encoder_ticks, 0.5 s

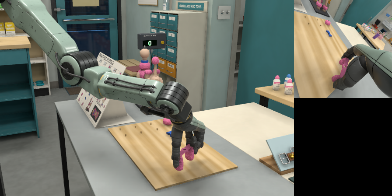R joints 51 46 44 37 -89 -89, 583 -424 848, 0 -1 -100, 79 62 0, 87, tips 20 2 149, 31 108 150, 8 107 150, -13 49 73. Torso joints 653. Camera 206 -1209 1327, 29 90 -32, 95 -30 0
2627,2575,2546,2469,1033,1031,87,20,2,149,31,108,150,8,107,150,-13,49,73,653

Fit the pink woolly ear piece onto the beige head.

2565,2482,2847,2468,923,1239,72,20,14,150,30,102,150,8,101,149,-13,50,69,653
